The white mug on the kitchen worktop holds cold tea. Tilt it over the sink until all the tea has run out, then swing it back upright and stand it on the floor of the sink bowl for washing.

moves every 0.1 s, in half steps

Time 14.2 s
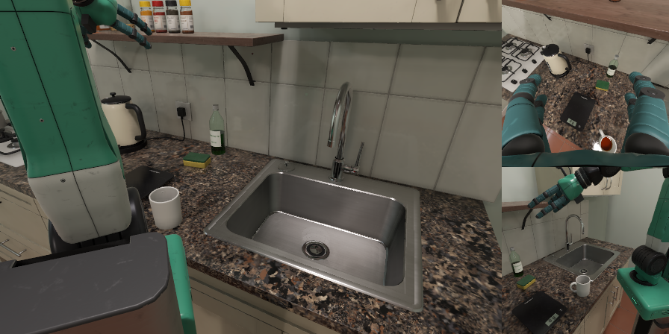C528 R417511443499557582600502500126t518426647i518574647m482574647r482426647e449473322

Rt500501500i500499500m500499500r500501500
R502510501t500511500i500489500m500489500r500511500
R504524500501498498500t500508503i500488504m500488504r500512504
R511550501502494497500t500503499i500497499m500497499r500503499
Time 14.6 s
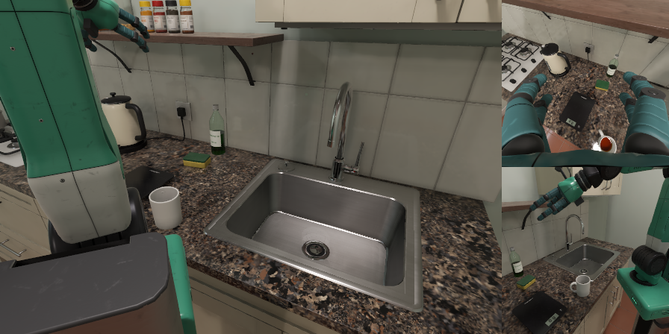C528 R418513443499557582600502500114t518434648i518564649m482564649r482436649e449473322

R515574502503488495500t500500499i500499499m500499499r500501499
R521596500501484494500i500501498m500501498r500499498
R523610499501482494500t500503499i500499499m500499499r500501499
R527608497500480496500t500509502i500487502m500487502r500513502
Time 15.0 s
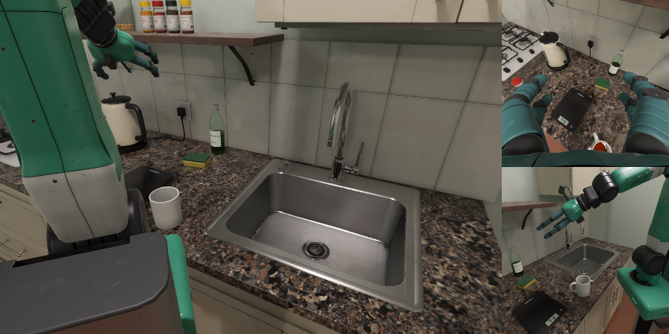C528 R422531443493556583599498511111t518436647i518563647m482563647r482437647e448473322

R528598495499478497500t500521503i500468502m500468502r500532502
R529586493499476497500t500506501i500492501m500492501r500508501
R530580492497474498500t500492498i500512498m500512498r500488498
R531576490495472497500
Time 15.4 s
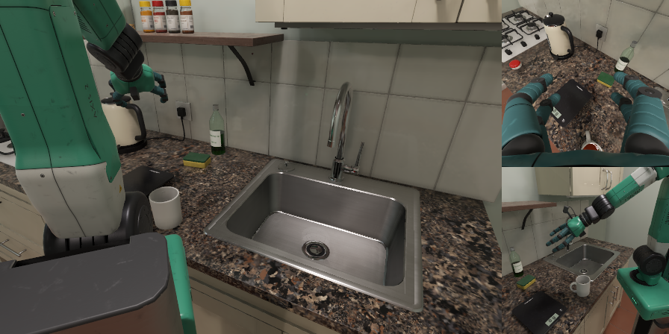C528 R427548441480557580596496527099t518441648i518555648m482555648r482445648e446473326

R534576485492470498500
R540578481492466498500
R546578475489462499500
R550574468489458499500
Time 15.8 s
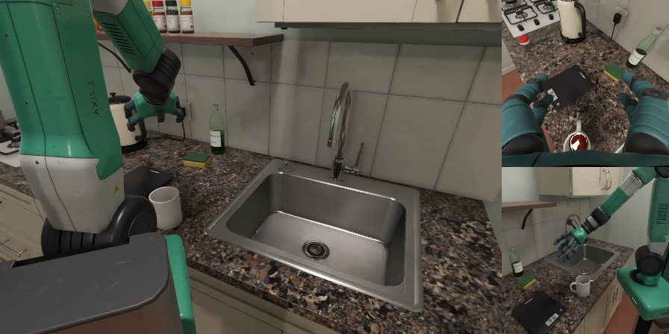C528 R434563437464561570588497548110t518437647i518563647m482563647r482437647e446473337

R551572458491456500500
R550568448493458501500
R549570441493458501500
R549570433493458501500
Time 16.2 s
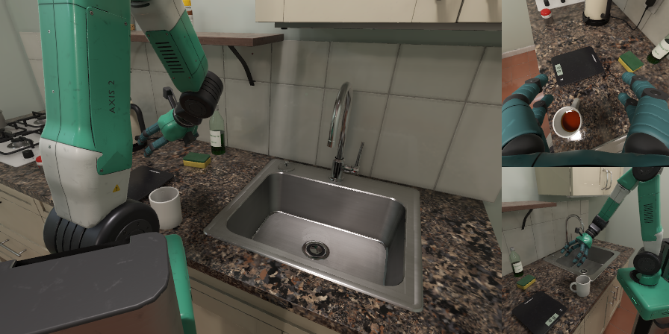C528 R443576427446564554571500571110t518437647i518563647m482563647r482437647e454475351

R547572428495458502500
R545574424496460503500
R537574427499462502500
R526570437502464501500
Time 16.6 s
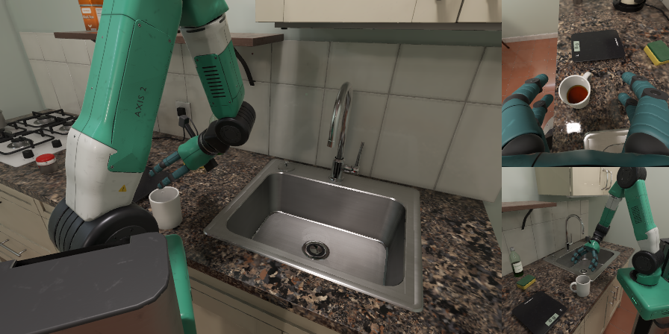C528 R451590412433564538550502586110t518437647i518563647m482563647r482437647e470481362

R512558454502470501500
R503542474503478499500
R497524489503488499500
R497510498503494499500
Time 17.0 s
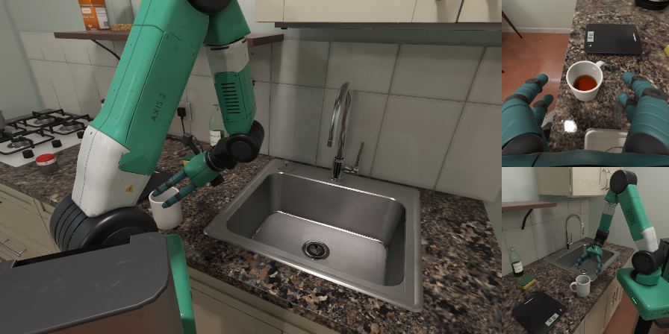C528 R452597407428563530538500592110t518437647i518563647m482563647r482437647e479486369

hold
R500500500
hold
R500502500t500506500i500496500m500496500r500504500
R491516504
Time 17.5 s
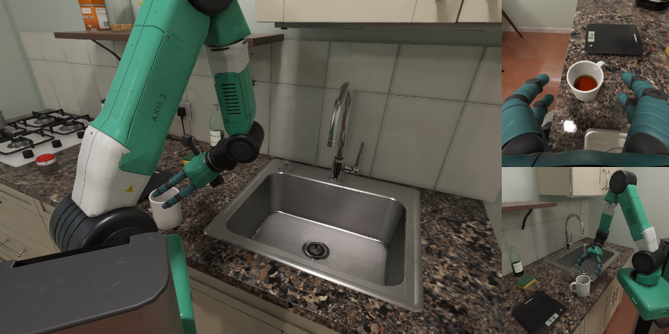C528 R451597407428563530538500593105t518440647i518561647m482561647r482439647e479487369

R482532508i500496500m500496500r500504500
R470554513t500502500i500496500m500496500r500504500
R462566515i500496500m500496500r500504500
R463566513t500502500i500496500m500496500r500504500
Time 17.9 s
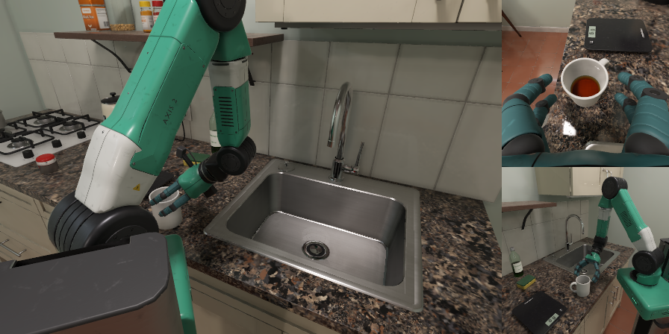C528 R445608409428563529538500593097t518443647i518556647m482556647r482444647e482493378

R468556512498502499500t500503500i500496500m500496500r500504500
R477540508t500503500i500496500m500496500r500504500
R484526505t500503500i500496500m500496500r500504500
R492514502t500503500i500496500m500496500r500504500
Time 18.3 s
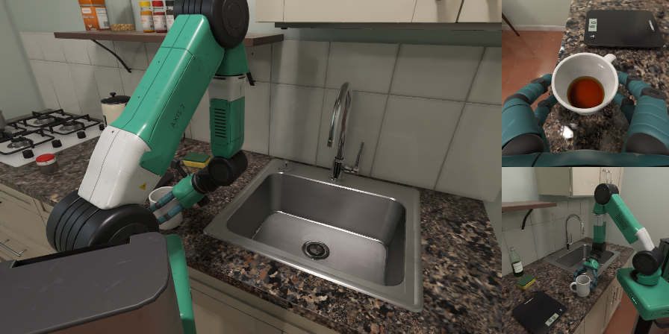C528 R441615411428563530539501592089t518447647i518552647m482552647r482448647e483499387

Rt500503500i500496500m500496500r500504500
Rt500503500i500495500m500495500r500505500
Rt500498500i500495500m500495500r500505500
Ri500495500m500495500r500505500
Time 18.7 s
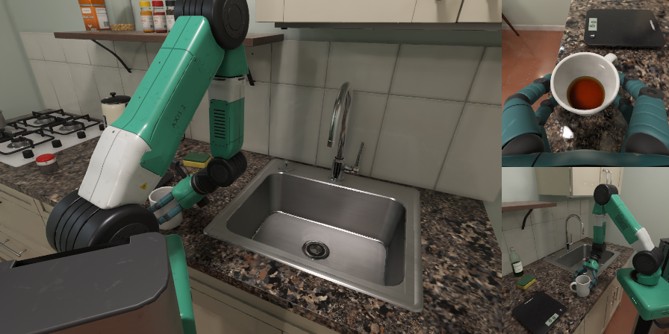C528 R441615411428563530539501592082t518448647i518546647m482546647r482454647e483500388

Ri500495500m500495500r500505500
Ri500495500m500495500r500505500
Ri500500499m500495500r500505500
Rt500510500i500491499m500492499r500509499
Rt500521498i500476496m500477496r500524496
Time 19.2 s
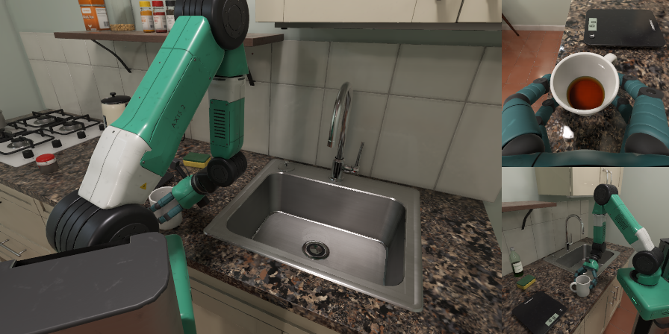C528 R441615411428563530539501592079t518449647i518544646m482543647r482457647e483500388

Rt500530496i500462491m500462490r500538490
Rt500528495i500457488m500457487r500545487
Rt500526495i500457487r500544487
R502496501501498498500
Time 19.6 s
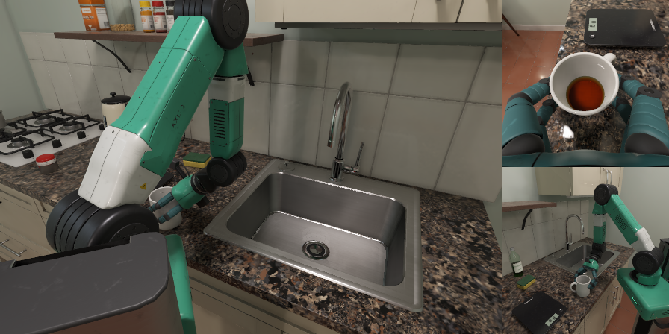C528 R441615411428563530539501592067t519457646i518541646m482540646r482458646e483500388

R502490505501492498500i500458487
R504480514499492497500
R512468527499498497500
R528460541499514497500
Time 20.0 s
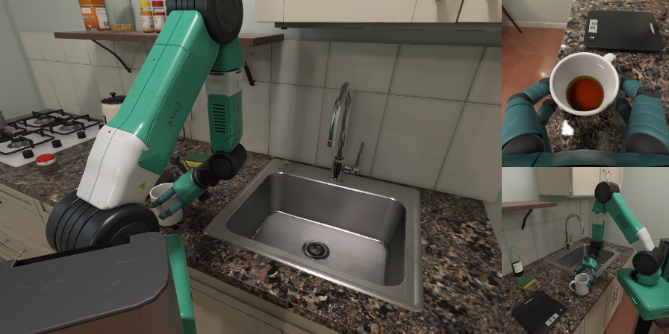C528 R442612413429565527535500594067t519457646i518541646m482540646r482458646e480497386

R543456550500530500500
R557460553500544500500
R566468551502552501500
R572476547502554501500
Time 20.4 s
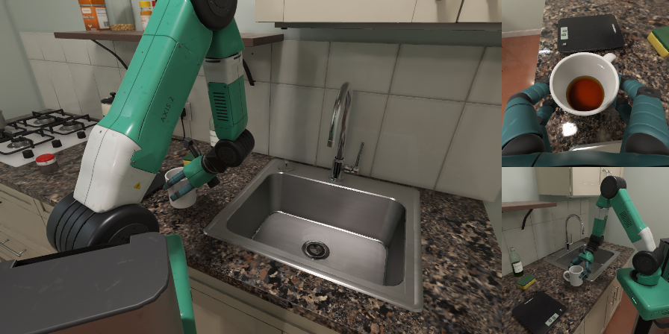C528 R452605424438565543557500582067t519458646i518541646m482540646r482458646e479492379

R579482540500552500500
R586484535500552500500
R593488527500552500500
R598492518500552500500
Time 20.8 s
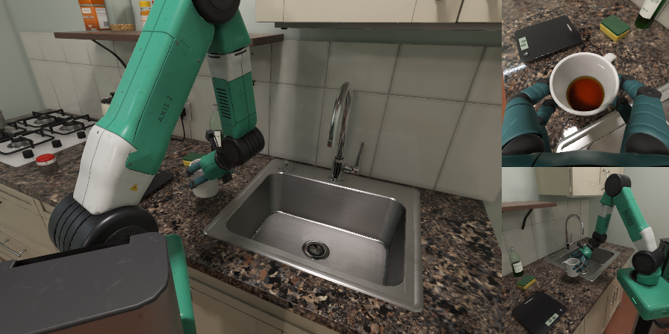C528 R468602431456565562582501557067t519458646i518541646m482540646r482458646e481490374

R603494510500552500500
R608498499501552498500
R612502489501552498500
R614508481501550498500
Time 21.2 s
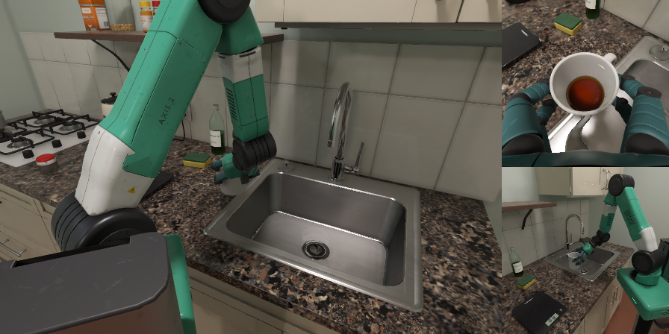C528 R489602432479565573596500527067t519458646i518541646m482540646r482458646e485490370

R615514475500550500500
R610520472500546500500
R603526473500540500500
R585526475500532500500
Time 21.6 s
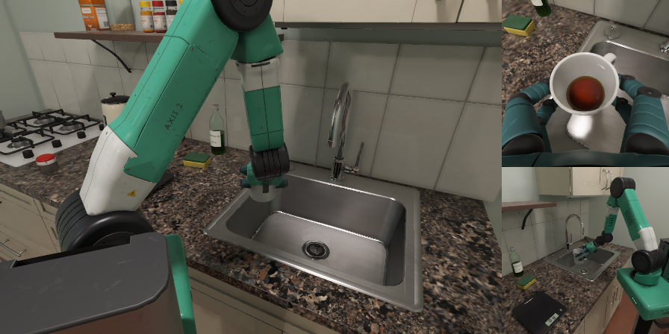C528 R511606427502565576600501497067t519458646i518541646m482540646r482458646e493493367

R562522480500524500500
R536512486501514498500
R515506494501506498500
hold
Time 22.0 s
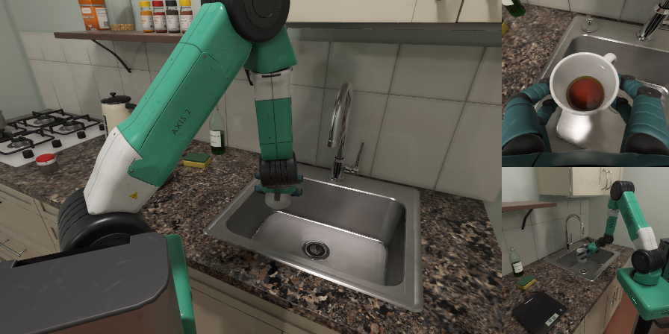C528 R520609424511564576599500486067t519458646i518541646m482540646r482458646e498495367

R500498500
hold
R501498498
R512506495497502496500
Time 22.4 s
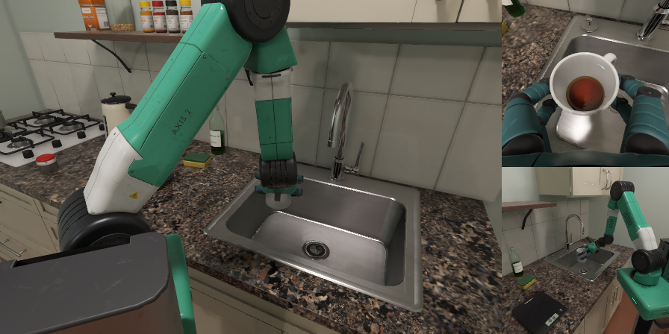C528 R520609425511564576599500486067t519458646i518541646m482540646r482458646e498495367

R528514491494504490500
R552528481488506480500
R573540472484506471500
R590548466480508466500
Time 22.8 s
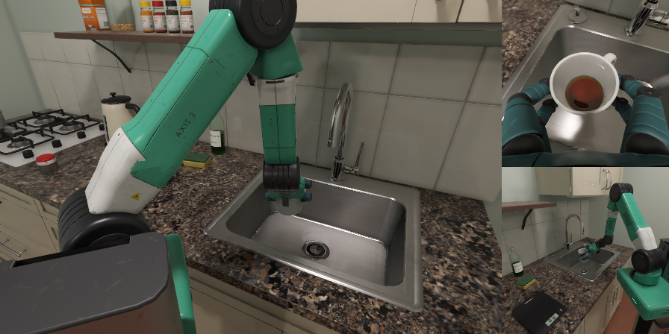C528 R529614422521567571598488483067t519458646i518541646m482540646r482458646e501498367

R599552464478508462500
R600552465474508460500
R600550465472508459500
R596544469471506458500
